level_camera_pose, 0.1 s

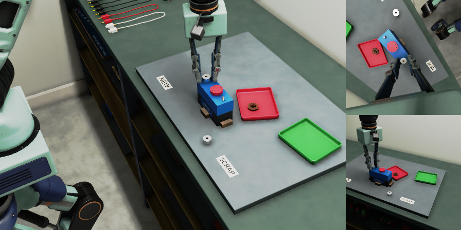R 36 650 871, 1 100 0, -100 1 -3, 26. Base. Camera 761, -5 67 74, 100 7 0
R509663468501600500400501497026 B500500500

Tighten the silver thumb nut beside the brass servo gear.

R509663467501600500414501449026
